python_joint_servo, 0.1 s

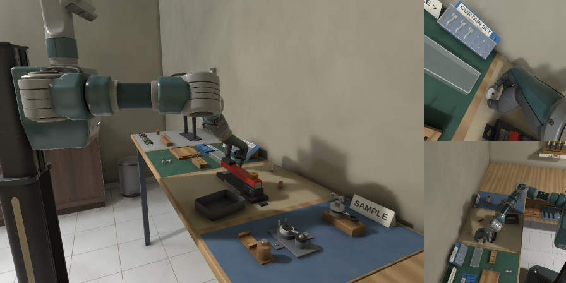R joints 91 7 -109 85 -127 60 -98, 589 141 17, 1 0 -100, 97 22 1, 14, tips 15 25 124, 15 65 125, 7 44 65, -9 41 58, -21 40 52. Torso joints 641. Camera 310 -812 358, 18 95 -24, 98 -19 -1
arm.servo_j([1.582, 0.118, -1.911, 1.477, -2.220, 1.042, -1.716])
arm.gripper.move(0.014)
arm.move_thumb(0.015, 0.025, 0.124)
arm.move_index(0.015, 0.065, 0.125)
arm.move_middle(0.007, 0.044, 0.065)
arm.move_ring(-0.009, 0.041, 0.058)
arm.move_little(-0.021, 0.040, 0.052)
torso.move(0.641)

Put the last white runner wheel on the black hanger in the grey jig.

arm.servo_j([1.636, 0.130, -1.880, 1.507, -2.167, 1.075, -1.742])
arm.gripper.move(0.000)
arm.move_thumb(0.016, 0.040, 0.121)
arm.move_index(0.017, 0.052, 0.121)
arm.move_middle(0.007, 0.044, 0.064)
arm.move_ring(-0.010, 0.042, 0.057)
